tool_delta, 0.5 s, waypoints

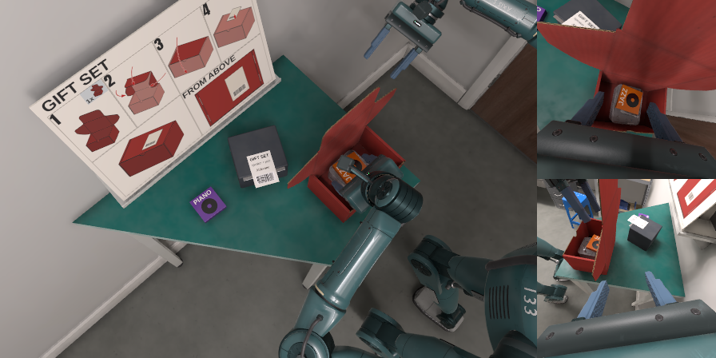R 241 853 564, -56 66 -50, -81 -31 49, 63. L 167 894 323, -20 82 54, 75 -22 62, 75. Base. Camera 1045, -1 94 33, 100 1 0

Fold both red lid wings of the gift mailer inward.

R500500500 L558419453477462438500
